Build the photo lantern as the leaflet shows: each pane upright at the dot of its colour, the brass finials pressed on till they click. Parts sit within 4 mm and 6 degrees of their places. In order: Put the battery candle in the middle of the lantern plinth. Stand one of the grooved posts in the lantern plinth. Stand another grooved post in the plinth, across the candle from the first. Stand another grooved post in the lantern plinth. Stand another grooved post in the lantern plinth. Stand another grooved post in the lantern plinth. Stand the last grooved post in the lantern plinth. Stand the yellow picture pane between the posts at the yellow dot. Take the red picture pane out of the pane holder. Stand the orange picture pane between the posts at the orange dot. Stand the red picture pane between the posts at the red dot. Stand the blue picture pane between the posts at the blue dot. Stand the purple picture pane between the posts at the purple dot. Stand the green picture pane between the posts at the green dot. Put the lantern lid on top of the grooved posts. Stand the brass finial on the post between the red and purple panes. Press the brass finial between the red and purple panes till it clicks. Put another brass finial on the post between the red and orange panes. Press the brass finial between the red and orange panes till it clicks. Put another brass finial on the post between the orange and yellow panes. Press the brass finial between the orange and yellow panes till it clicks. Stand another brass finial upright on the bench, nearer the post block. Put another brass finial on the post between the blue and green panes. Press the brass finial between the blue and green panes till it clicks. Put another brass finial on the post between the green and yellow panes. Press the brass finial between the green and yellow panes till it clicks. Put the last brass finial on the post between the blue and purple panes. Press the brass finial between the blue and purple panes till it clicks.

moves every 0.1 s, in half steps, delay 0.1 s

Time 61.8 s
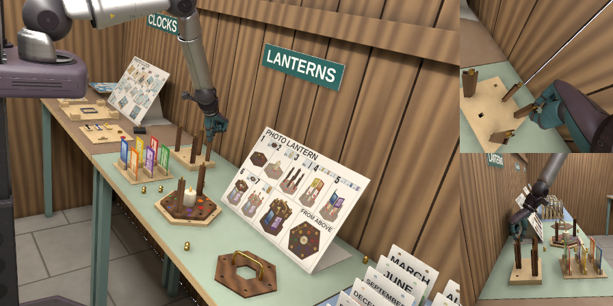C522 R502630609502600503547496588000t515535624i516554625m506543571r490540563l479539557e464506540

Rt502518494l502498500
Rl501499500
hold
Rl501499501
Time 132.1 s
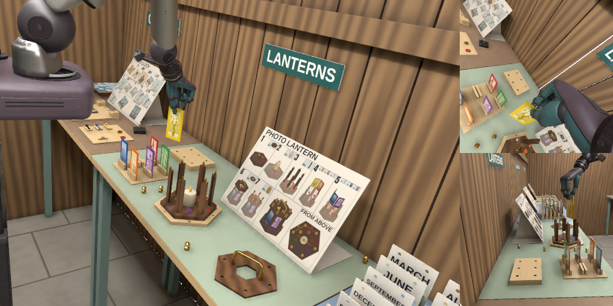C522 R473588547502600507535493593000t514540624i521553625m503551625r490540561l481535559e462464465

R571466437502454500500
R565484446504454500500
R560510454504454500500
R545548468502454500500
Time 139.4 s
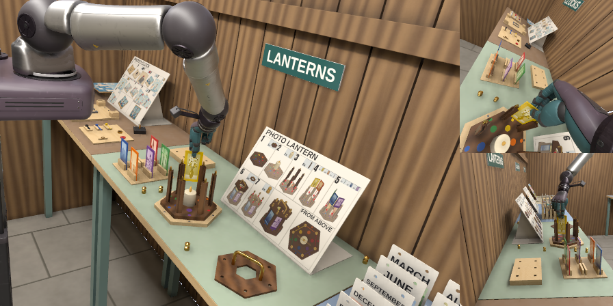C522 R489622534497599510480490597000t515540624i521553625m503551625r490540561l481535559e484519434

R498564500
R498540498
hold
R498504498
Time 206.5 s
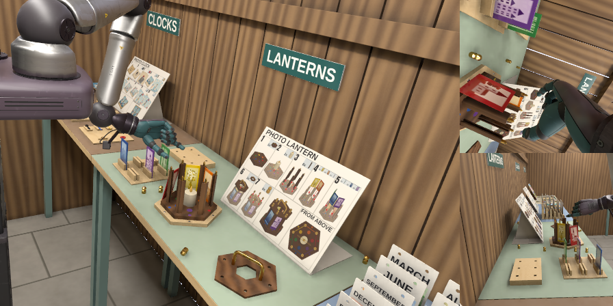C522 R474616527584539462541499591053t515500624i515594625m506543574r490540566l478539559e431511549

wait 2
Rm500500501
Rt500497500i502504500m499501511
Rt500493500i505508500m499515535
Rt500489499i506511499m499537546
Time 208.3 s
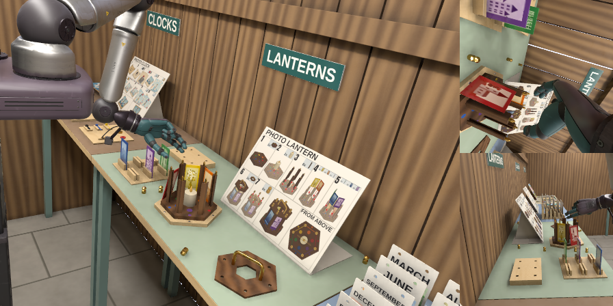C522 R474616526574547452555500584059t515511625i524585626m506586626r490540566l478539559e434505547

R508500499512536521500t500511500i500489500m500488500
R508500499514538521500t500509500i500488500m500488500
R508500499514538521500t500509500i500488500m500487500
R506500499516538521500t500500499i500498499m500498499
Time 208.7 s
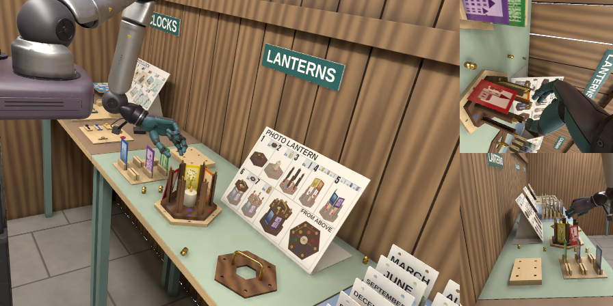C522 R475617526555560441572502570033t515523625i524571626m506571626r490540566l478539559e441497541

R508500499516540519500t500499500i500498500m500498500
R508500497518540518500t501500500i500498500m500498500
R508502497518540516500t501507499i500494499m500495499r500500499l500500499
R508502495520538516500t500501500i500498500m500498500
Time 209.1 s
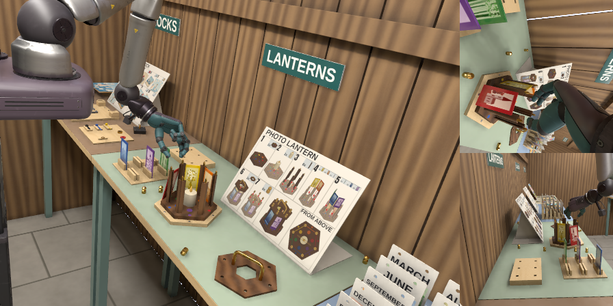C522 R475618526533571437586504551028t516525624i524568625m506568625r490540565l478539559e447492534

R508502497519538514500t500501500i500499500m500499500r500501500l501500500
R508500495521538514500t500504500i500498500m500498500r500501499l501500499
R506502495521540512500t500499500i499500500m500499500r500500501l500500501
R508502495523540510500t500504499i500498499m500498499r500500499l500501500
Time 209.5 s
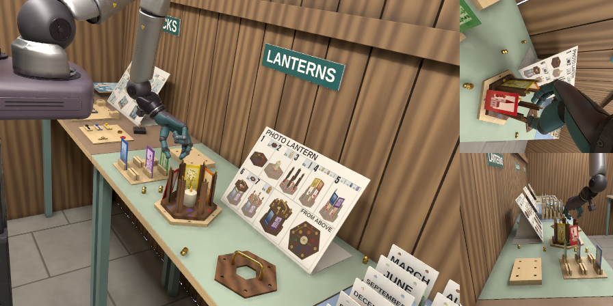C522 R476619526516579441594506533026t515526624i524567625m506567625r490541565l479539559e453488528

R506502495523540510500t499500500i500500501m500500501r500500501l500500501
R505502493523538508500
R505502493523538508500i500500501m500501501
R503502494523538506500
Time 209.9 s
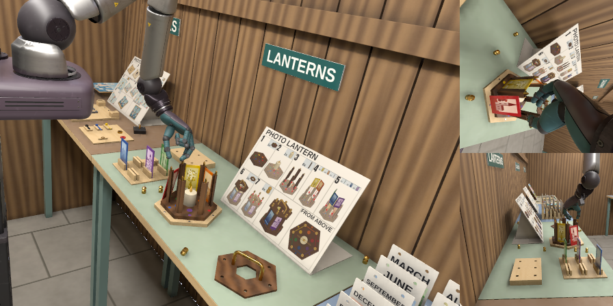C522 R476620526497588452599509509026t515526624i524567626m506567626r490540566l479539560e458486522

R503502494522538504500m500500499
R503502492522536502500
R501502492520532502500
R501502494518528500500
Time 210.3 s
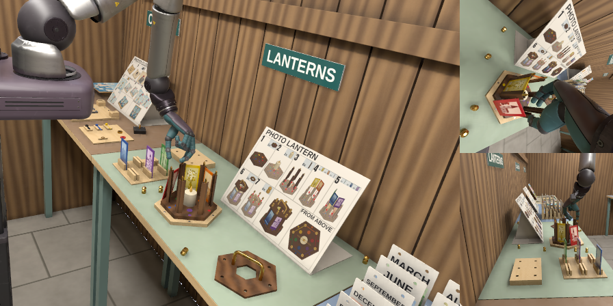C522 R477621526487592464599510491026t515526624i524567626m506567625r490540566l479539560e461485517

R501502494516526501500
R502502496514524499500
R501502494514524499500
R499502494514524499500
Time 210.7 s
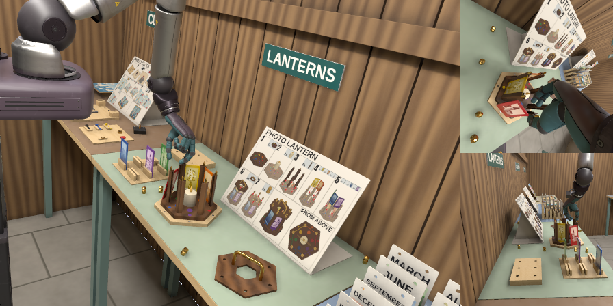C522 R477622526483595476596511475026t515526624i524567626m506567625r490540566l479539560e463485515

R499502494514524499500
R499502494514522499500
R499506494514520497500
R499516494510516497500
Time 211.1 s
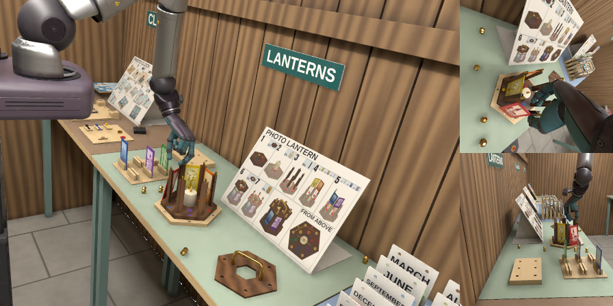C522 R477622526481597485593513465026t515526624i524567626m506567625r490540566l479539560e464484513

R497522494508512497500
hold
R498508498502502500500
hold
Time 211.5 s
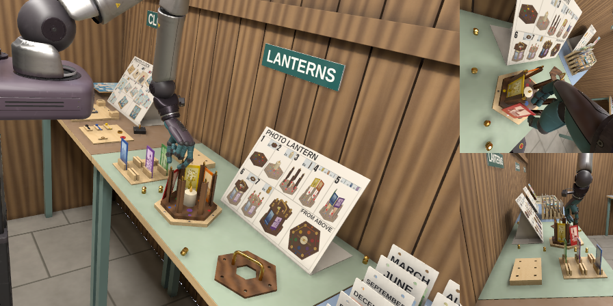C522 R477625525481598489591513460026t515526624i524567626m506567625r490540566l479539560e465486514

hold
hold
R500514496500500498500
R501528494500500496500
R501538494
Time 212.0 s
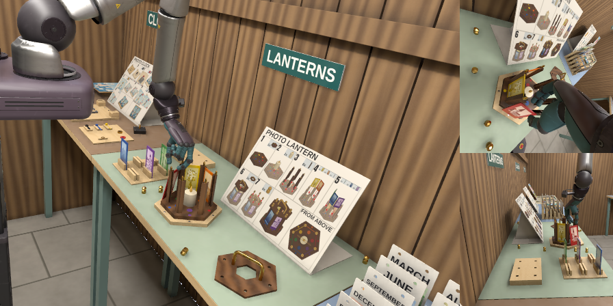C522 R477627525482598489591512461026t515526624i524567626m506567625r490540566l479539560e465488515

R499536494
R500524496500500498500
hold
hold
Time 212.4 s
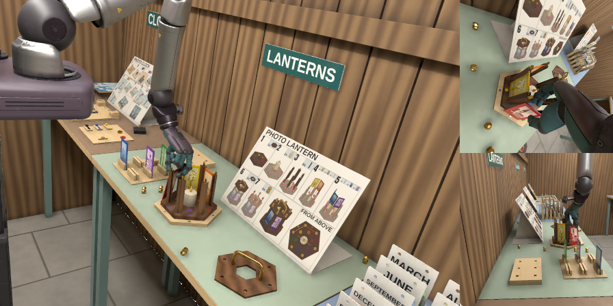C522 R477632525483598489591511461026t515526624i524567626m506567625r490540566l479539560e466493518

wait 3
R498502498t500504500i500493499m500496500
R496504500
Rt500504500i500494499m500496500
Rt500504500i500495500m500496500
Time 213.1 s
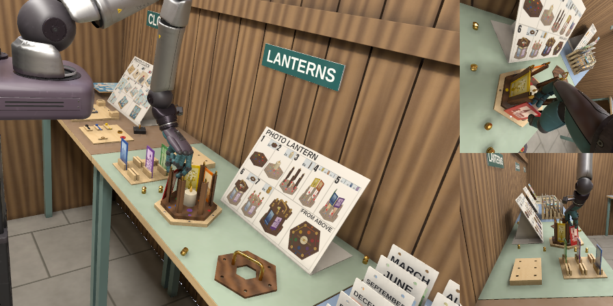C522 R477633525483598488591511461018t515530624i524561625m506564625r490540566l479539560e466494518

Rm500496500
Rt500503500i500496500m500496500
Rt500504500i500495500m500495500
Rt500504500i500495500m500496500
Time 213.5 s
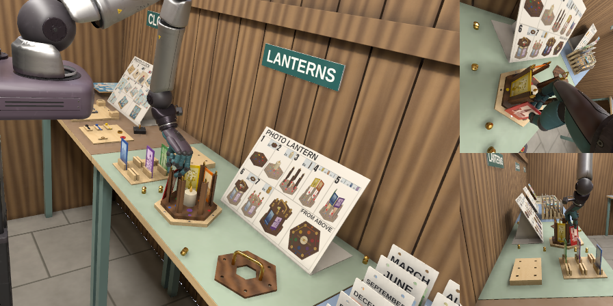C522 R477633525483598488591511461008t515534624i524556625m506558625r490540566l479539560e466494518

Rt500504500i500495500m500495500
Rt500504500m500495500
Rt500504500m500495500
Rt501504499i499497499m500499499
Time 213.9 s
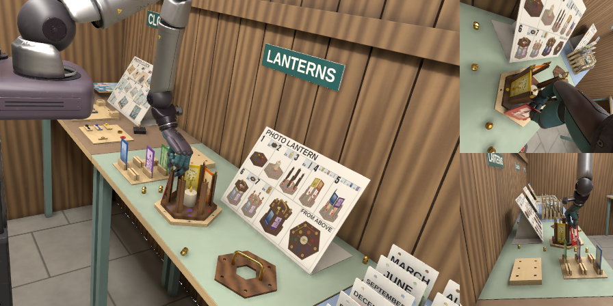C522 R477633525483598488591511461001t515537625i524552626m506554625r490540566l479539560e466494518

R500500496t502515494i498492497m499495496r500500498l500500498
Rt503524489i496488495m499490494r500500497l501500497
Rt503526488i496486494m499488494
Ri496485493r500500497l501501497
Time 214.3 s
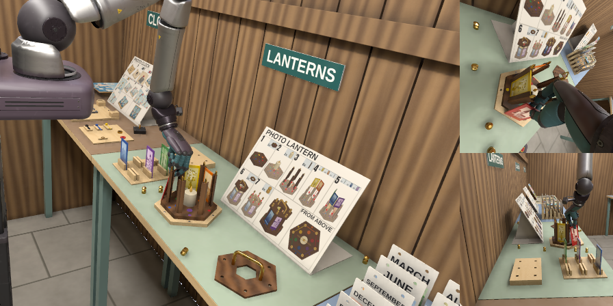C522 R477633525483598488591511461000t515540623i523551626m507553624r490540564l479539557e466494518

Rm498488494r500500497
Rl500500498
Rt504526488i494488494r500500498l502498501
Rm501488493
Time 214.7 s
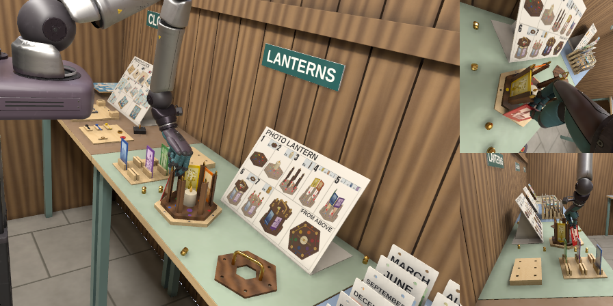C522 R477633525483598488591511461000t514539624i525549625m503553625r490540561l479539555e466494518

hold
Rl501498502
hold
Rl501499502
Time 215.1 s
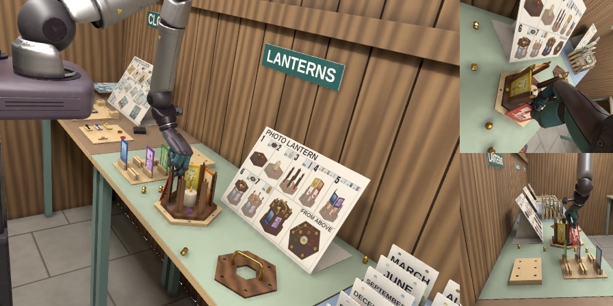C522 R477633525483598488591511461000t514539624i522551625m506552624r490540560l481535559e466494518

Rl502499503
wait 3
R496482498
R494466501
R492456501
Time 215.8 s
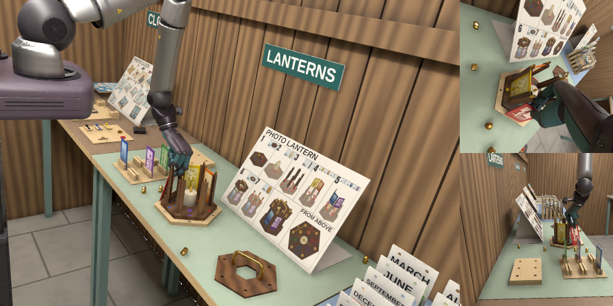C522 R476632525484598489591511461000t514539624i522551625m506552624r490540560l481535560e465492518

R492460499
R496474498
R498486498
hold
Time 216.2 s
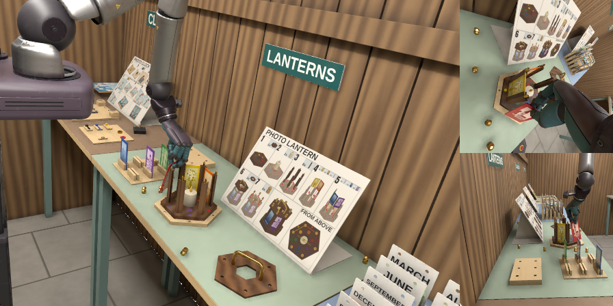C522 R475626526484598489591511461000t514539624i522551625m506552624r490540560l481535560e464487516

hold
hold
R500474496500500498500
R500446496500500496500
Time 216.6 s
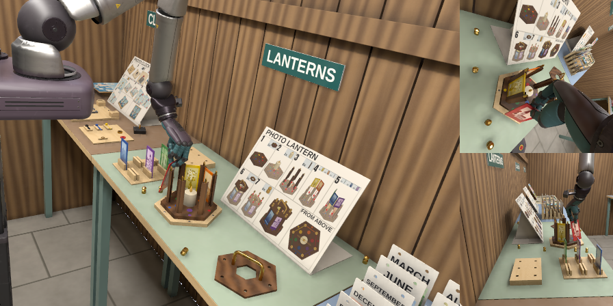C522 R475625526484598488591511461000t514539624i522551625m506552624r490540560l481535560e464486516

R498414498499502494500
R498394498499502492500
R504380496497502490500
R509376491497502490500
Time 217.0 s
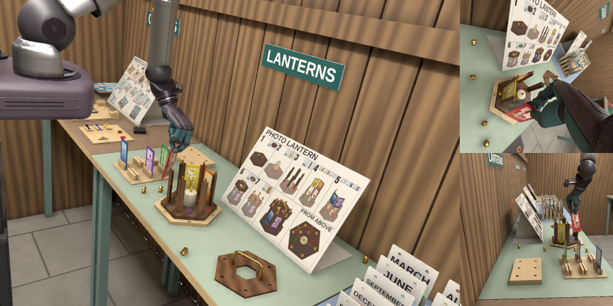C522 R476605526489599488591505460000t514539624i522551625m506552624r490540560l481535560e457473509

R525380484497504490500
R540388478497504490500
R562402470497504490500
R579416465497502490500
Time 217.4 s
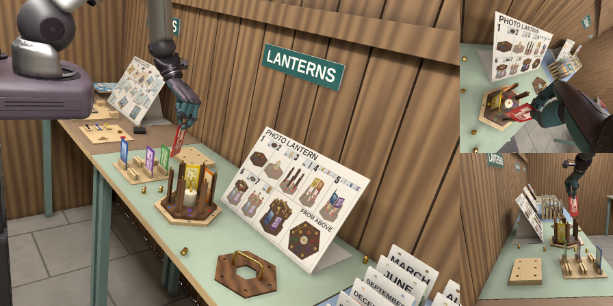C522 R482588523494599487591500458000t514539624i522551625m506552624r490540560l481535560e448460497

R595438459499502490500
R600464455499502490500
R592504457499502490500
R575540465497502490500
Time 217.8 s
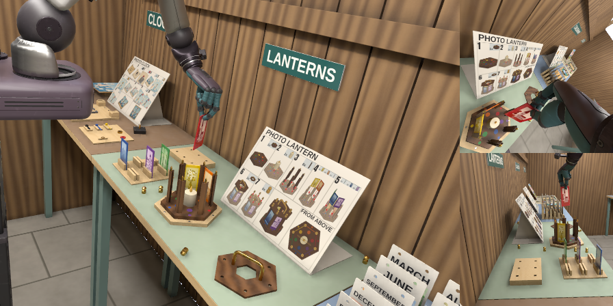C522 R499581516499599486590494457000t514539624i522551625m506552624r490540560l481535560e448458491

R550576475497502490500
R527594485499502490500
R509590493
R500570496
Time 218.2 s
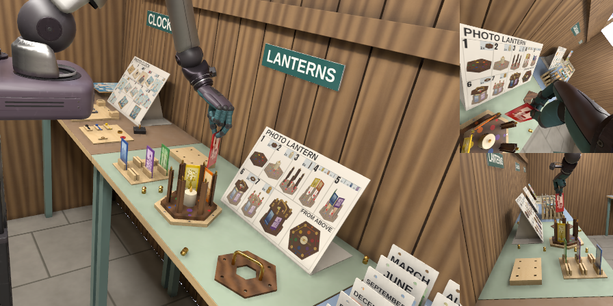C522 R506597513504599484589489456000t514539624i522551625m506552624r490540560l481535560e458467498

R498542496
R498518496500500498500
R498504498
hold
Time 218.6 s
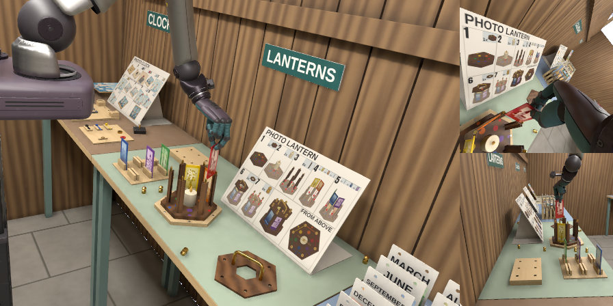C522 R506601513505599484589489456000t514539624i522551625m506552624r490540560l481535560e461471501

hold
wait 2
R498502498
hold
R498504498
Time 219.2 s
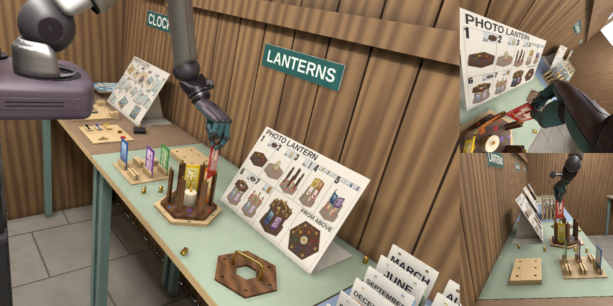C522 R506601513505599484589488456000t514539624i522551625m506552624r490540560l481535560e461472501

R500504496
R500506496
R500506496
R498506498
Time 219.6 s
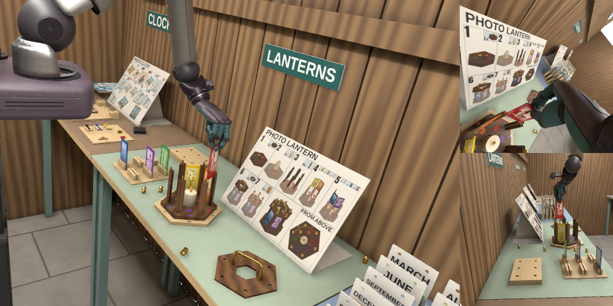C522 R506602513505599484589488456000t514540624i522551625m506552624r490540560l481535560e462472501

R498506498
hold
hold
hold
R500498498
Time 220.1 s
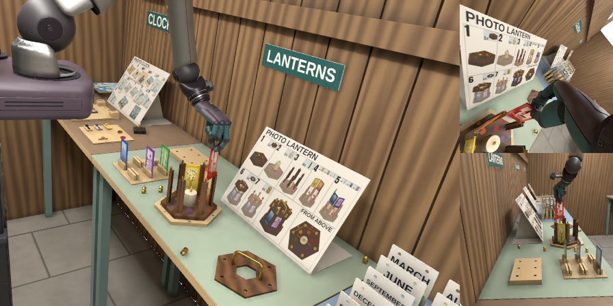C522 R506602513505599484589488456000t514540623i522551625m506552624r490540560l481535560e462473502

R498492498
R498488496
R498486496
hold
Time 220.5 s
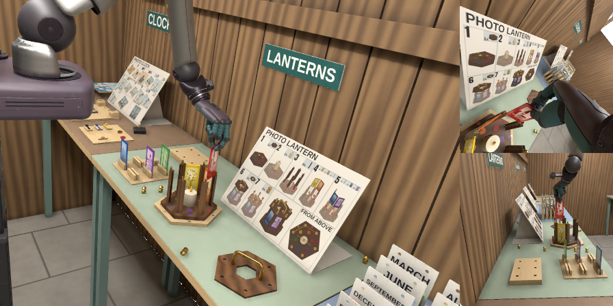C522 R506601513505599484589489456000t514540624i522551625m506552624r490540560l481535560e461472501

R500496498
R500500498
hold
hold
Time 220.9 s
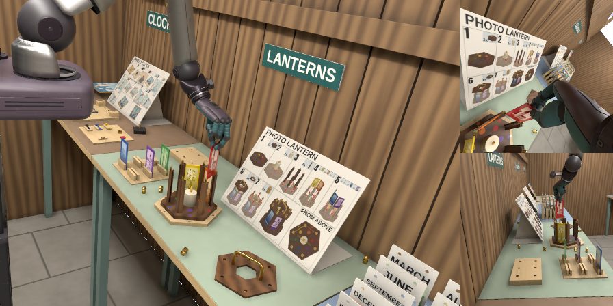C522 R506601513505599484589489456000t514540624i522551625m506552624r490540560l481535560e461472501

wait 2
R500500498500498500500
R500502498
R500504498
hold
R500504498
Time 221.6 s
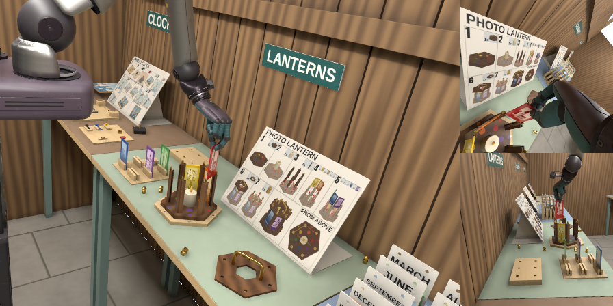C522 R506601513505599484589489456000t514540624i522551625m506552624r490540560l481535560e461472501

R498506496
R498508496
R498508496
hold
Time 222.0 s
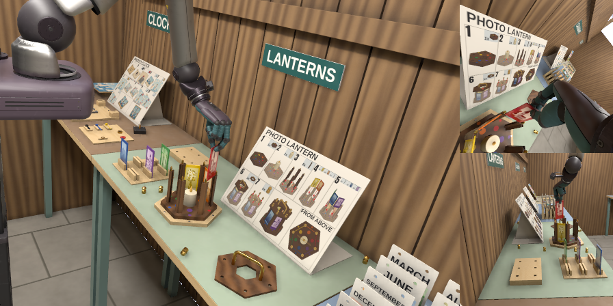C522 R506602513505599484589488456000t514540623i522551625m506552624r490540560l481535560e462473501

hold
hold
R500498498
R500492498
R500488498
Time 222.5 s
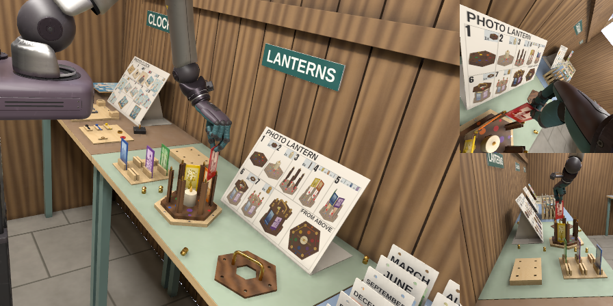C522 R506602513505599484589489456000t514540623i522551625m506552624r490540560l481535560e462473501

R498486496
hold
R498496496
R500500498
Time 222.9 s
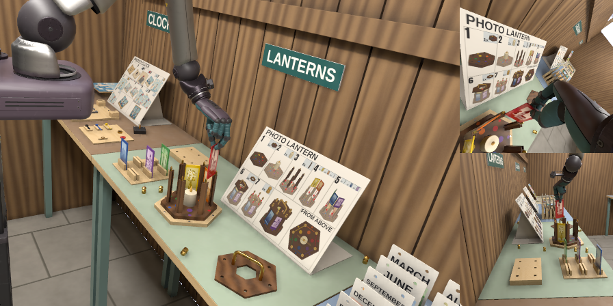C522 R506601513505599484589488456000t514540623i522551625m506552624r490540560l481535560e461471501

hold
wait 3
R498500498
R500502496
R500504496
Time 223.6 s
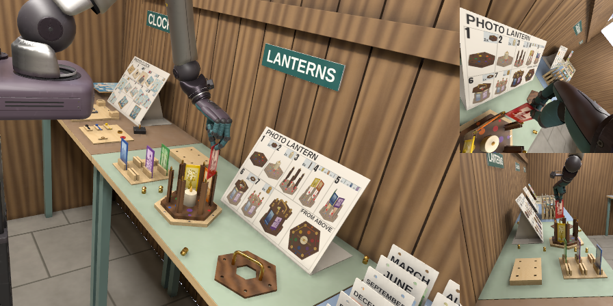C522 R506601513505599484589488456000t514540623i522551625m506552624r490540560l481535560e461472501

hold
R500504498
R498506498
R498508498
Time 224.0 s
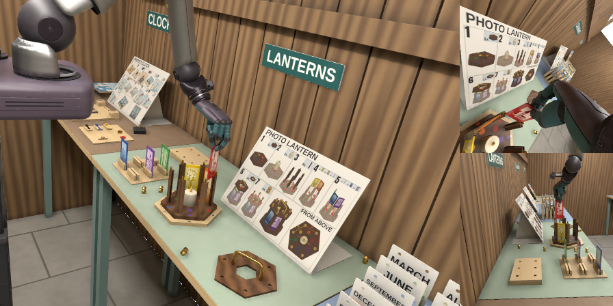C522 R506602513505599484589489456000t514540623i522551625m506552624r490540560l481535560e462472501

R498508496
hold
R500504498
hold
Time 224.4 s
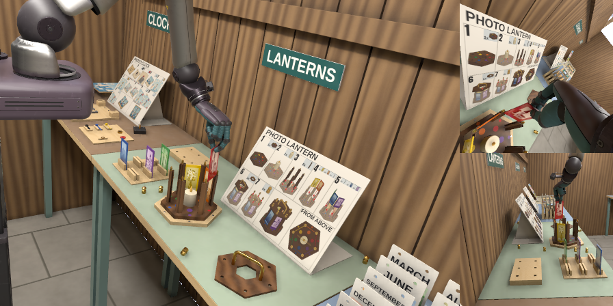C522 R506603513505599484589488456000t514540623i522551625m506552624r490540560l481535560e462473501

hold
hold
R498496498
R498490498
R498488498
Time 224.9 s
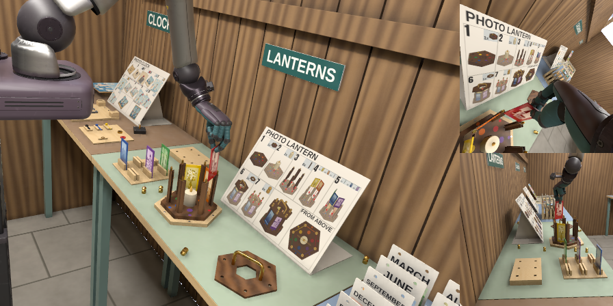C522 R506602513505599484589488456000t514540623i522551625m506552624r490540560l481535560e462472501

R498486496
hold
R498496498
R500500498
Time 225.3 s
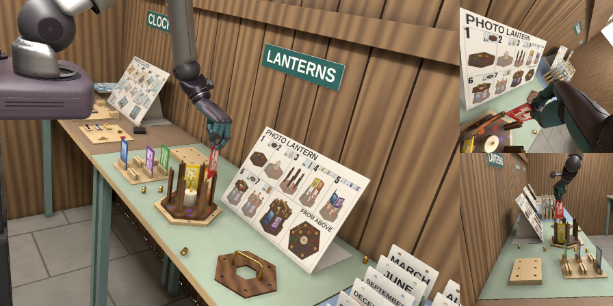C522 R506601513505599484589488456000t514540624i522551625m506552624r490540560l481535560e461471500

hold
hold
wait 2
R498500496
R498502496500498500500
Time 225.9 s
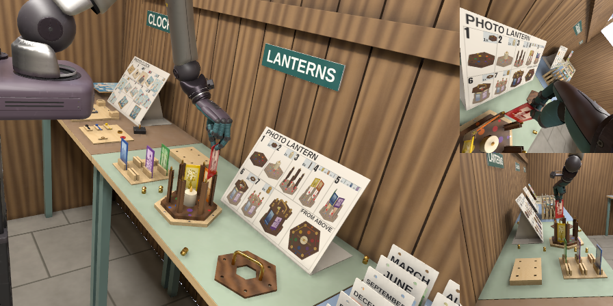C522 R506601513505599484589488456000t514540624i522551625m506552624r490540560l481535560e461471501

R498504496
hold
R500504498
R500506498
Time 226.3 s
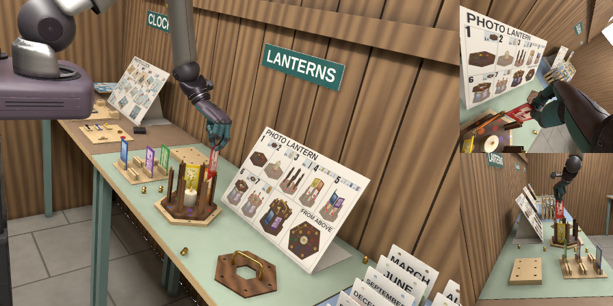C522 R506602513505599484590489457000t514540624i522551625m506552624r490540560l481535560e461472501

R500508498
R498508496
hold
hold
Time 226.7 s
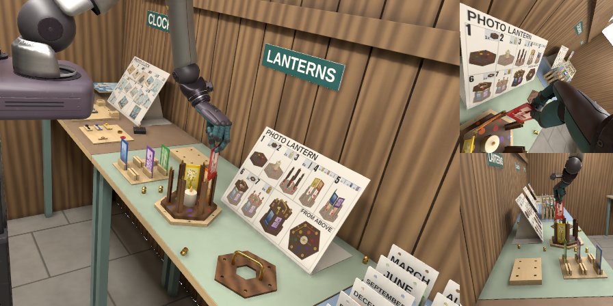C522 R506603513505599484590489457000t514540624i522551625m506552624r490540560l481535560e462473501

hold
R500522498
R500546498
R500570498
R500582498
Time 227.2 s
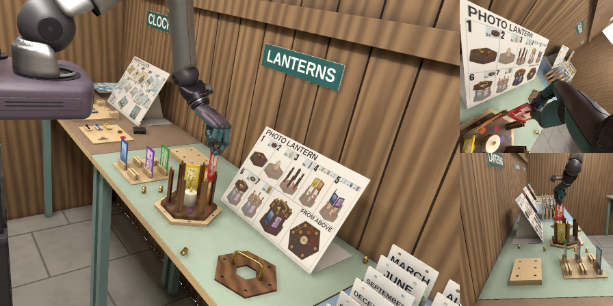C522 R506610513505599484590489457000t514540624i522551625m506552624r490540560l481535560e465478504

R498586498
R498586498
R498576496
R498564498
